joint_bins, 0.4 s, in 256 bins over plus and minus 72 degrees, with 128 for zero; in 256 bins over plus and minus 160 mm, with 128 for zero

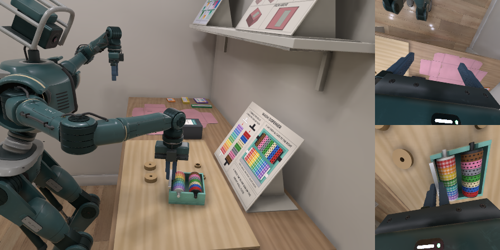R joints 89 49 -92 85 -90 88 -45, 520 -291 78, 0 0 -100, 99 -15 0, 8. L joints 138 78 -99 123 -59 115 -129, 288 331 293, 0 0 -100, 0 100 0, 110. Torso joints 329. Base. Camera 414 -1104 581, 17 92 -36, 99 -16 7

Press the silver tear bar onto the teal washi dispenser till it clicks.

128 127 128 126 128 128 127 0 128 128 128 128 128 128 128 255 128 128 128 128
